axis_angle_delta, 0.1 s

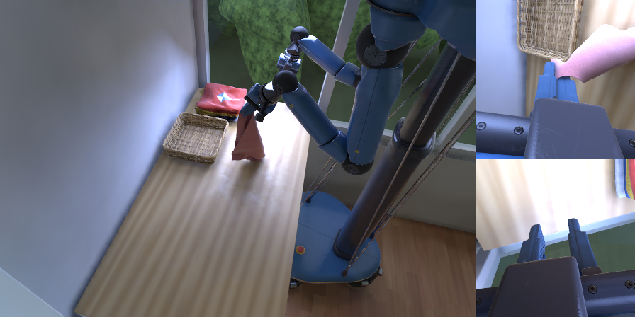R 439 -217 177, 14 14 -98, 96 22 17, 31. L 430 179 304, 60 -10 -79, -80 -11 -59, 5. Base. Camera 62 968 1036, 29 -59 -75, -88 -47 3

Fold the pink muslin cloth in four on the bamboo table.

right position: 0.0 0.0 0.0
left position: 0.0 0.0 0.0; rotation: 0.36 0.93 0.00 0.3; gripper: 0.0
base: 0.0 0.0 0.0
